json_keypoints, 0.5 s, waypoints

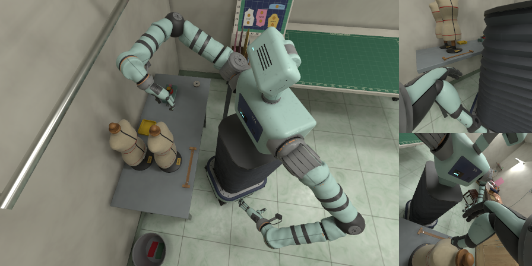R 397 -173 491, 0 0 -100, -65 76 0, 48, tips 12 9 104, 18 70 105, 4 70 105. L 143 295 75, -46 -49 -75, -73 68 0, 81, tips 12 24 95, 18 -102 96, 3 -102 98. Base. Camera 424 321 1134, -15 -44 -89, -93 37 -2
{"right": {"points": [396.8, -173.3, 611.5, 419.4, -199.1, 491.6, 375.2, -147.7, 491.3], "thumb": [12.4, 9.3, 104.2], "index": [18.0, 69.7, 104.7], "middle": [3.6, 69.5, 105.1]}, "left": {"points": [197.4, 353.2, 164.0, 106.0, 329.3, 74.6, 179.4, 260.6, 74.5], "thumb": [12.4, 24.0, 95.3], "index": [18.1, -102.0, 96.3], "middle": [3.5, -102.4, 97.6]}, "base": [0.0, 0.0, 0.000]}

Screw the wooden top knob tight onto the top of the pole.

{"right": {"points": [384.5, -179.8, 612.7, 406.7, -205.8, 492.8, 362.4, -154.5, 492.7], "thumb": [12.6, 9.4, 104.2], "index": [18.0, 69.9, 104.7], "middle": [3.6, 69.6, 105.0]}, "left": {"points": [198.2, 353.9, 163.6, 106.7, 330.0, 74.2, 180.2, 261.3, 74.0], "thumb": [11.8, 24.3, 95.6], "index": [17.9, -101.7, 95.5], "middle": [3.5, -102.6, 97.8]}}
